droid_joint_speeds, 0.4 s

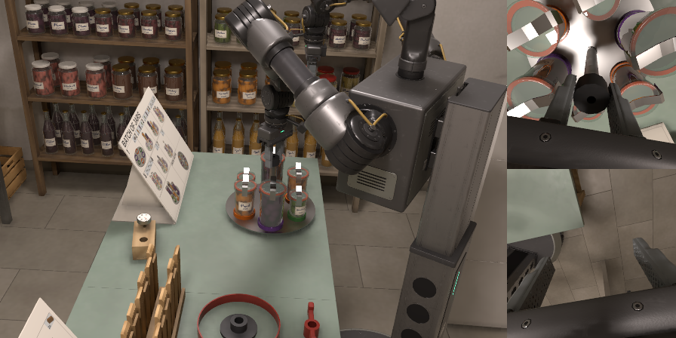R joints 132 45 -130 103 -77 26 -70, 500 -390 301, -1 0 -100, 51 -86 0, 92. L joints 124 -8 -128 116 -38 14 -159, 402 12 177, 0 0 -100, 13 99 0, 36. Torso joints 733. Base. Camera -313 1303 993, 45 -74 -50, -84 -54 4

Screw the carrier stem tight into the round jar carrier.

[0.00, 0.00, 0.00, 0.00, 0.00, 0.00, 0.00, 0.16, 0.00, 0.00, 0.00, -0.02, 0.00, 0.03, -0.01, 0.54, 0.000, 0.000, 0.000, 0.000]
